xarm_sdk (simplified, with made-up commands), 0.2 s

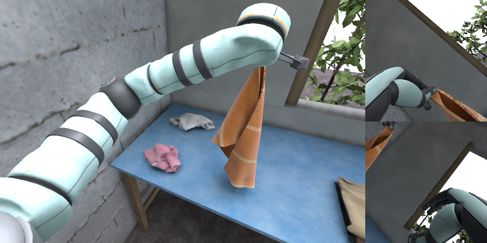R 537 -235 1227, 62 35 -70, 69 19 70, 47, tips 13 9 105, 18 69 105, 3 69 105. L 589 64 1378, 61 5 -79, -79 -7 -62, 0, tips 26 -48 99, 16 -46 105, 4 -31 98. Base. Head 26 34. Camera 87 37 1512, 73 36 -59, 43 -90 -1
right.set_servo_cartesian([537.4, -235.2, 1226.7, 135.2, -7.3, 112.2])
right.set_gripper_position(493)
right.move_thumb(12.6, 9.5, 104.5)
right.move_index(17.8, 68.7, 105.0)
right.move_middle(3.3, 69.0, 105.1)
left.set_servo_cartesian([589.0, 64.3, 1377.7, -142.0, 0.0, -85.2])
left.set_gripper_position(0)
left.move_thumb(26.1, -47.8, 98.6)
left.move_index(16.4, -45.6, 105.5)
left.move_middle(4.2, -31.2, 98.5)
base.move(0.0, 0.0, 0.0)
head.move(25.8, 34.4)

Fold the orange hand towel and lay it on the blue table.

right.set_servo_cartesian([537.5, -235.0, 1226.7, 135.2, -7.2, 112.2])
right.set_gripper_position(495)
right.move_thumb(12.2, 9.1, 104.4)
right.move_index(17.8, 68.9, 104.8)
right.move_middle(3.3, 69.1, 105.0)
left.set_servo_cartesian([589.1, 64.7, 1377.8, -142.0, 0.0, -85.2])
left.move_thumb(19.7, -72.0, 80.4)
left.move_index(15.5, -17.4, 88.2)
left.move_middle(4.2, -31.1, 98.5)
base.move(0.0, -0.3, 0.0)
head.move(25.6, 34.3)
